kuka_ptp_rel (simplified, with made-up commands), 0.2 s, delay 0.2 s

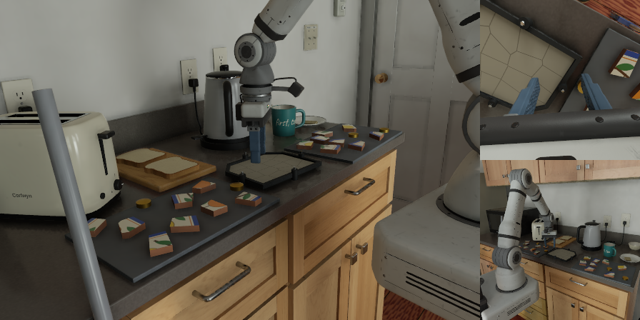R joints -21 21 118 -1 41 -17, 484 157 79, 0 -1 -100, -62 78 -1, 57. Torso joints 538. Base. Camera -167 722 351, 75 -59 -32, -63 -78 -4

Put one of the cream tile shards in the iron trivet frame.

PTP_REL {A1 -5.51, A2 2.86, A3 -4.95, A4 0.15, A5 2.01, A6 -6.87}
